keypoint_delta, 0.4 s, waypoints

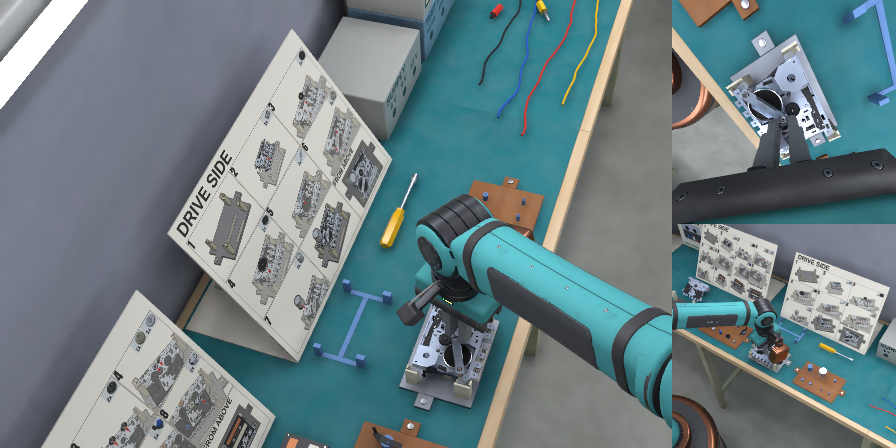R 53 1169 704, 0 100 0, -78 0 62, 11. Camera 2014, -8 79 61, 99 10 0

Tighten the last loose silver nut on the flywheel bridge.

R492500501506499530496499471
